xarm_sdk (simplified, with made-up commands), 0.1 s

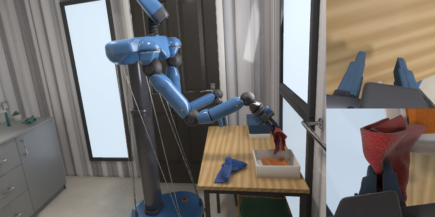R 734 -175 200, 64 7 -76, -76 -8 -64, 12. L 406 222 82, 15 -24 -96, -38 -91 16, 46. Base. Camera 639 -1604 712, -34 91 -25, 94 32 -11
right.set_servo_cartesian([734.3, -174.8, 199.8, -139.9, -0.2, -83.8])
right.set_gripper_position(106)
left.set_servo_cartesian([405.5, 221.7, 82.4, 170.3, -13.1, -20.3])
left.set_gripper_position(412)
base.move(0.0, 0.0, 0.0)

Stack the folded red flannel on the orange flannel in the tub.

right.set_servo_cartesian([747.2, -208.7, 197.7, -140.0, 0.3, -84.1])
right.set_gripper_position(73)
left.set_servo_cartesian([405.4, 221.5, 82.5, 170.4, -13.1, -20.3])
base.move(0.0, 0.1, 0.0)
